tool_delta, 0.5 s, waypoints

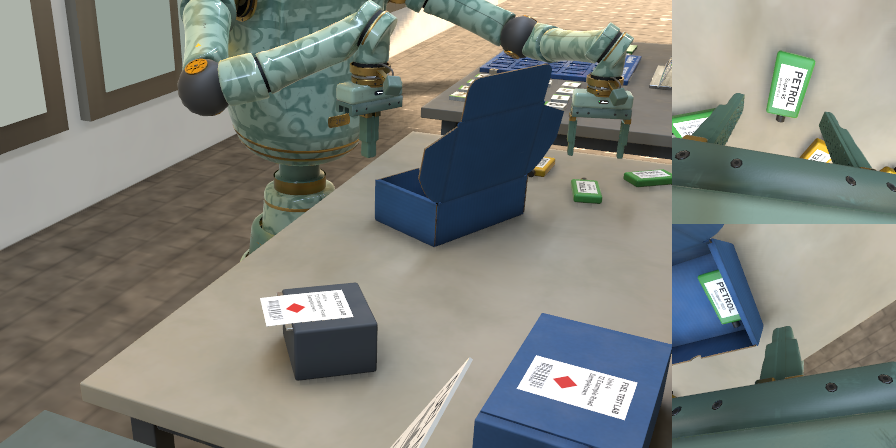R 57 422 1307, 0 100 0, -80 0 -60, 0. L 527 491 1513, 0 100 0, -98 0 21, 85. Base. Camera 589, 0 40 92, 100 0 0

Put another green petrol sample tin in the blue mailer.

R500500500500500500501 L500507581500500500495 B500500500
